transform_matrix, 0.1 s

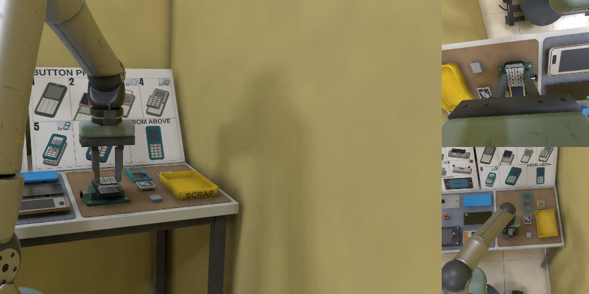R 281 363 60, 0 -1 -100, -100 3 0, 35. Camera 95 -636 369, 40 89 -23, 91 -40 5
matrix: -0.030 -1.000 0.000 0.281 -1.000 0.030 -0.006 0.363 0.006 0.000 -1.000 0.060; gripper: 0.035

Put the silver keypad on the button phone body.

matrix: -0.008 -1.000 0.000 0.281 -1.000 0.008 -0.005 0.361 0.005 0.000 -1.000 0.056; gripper: 0.025
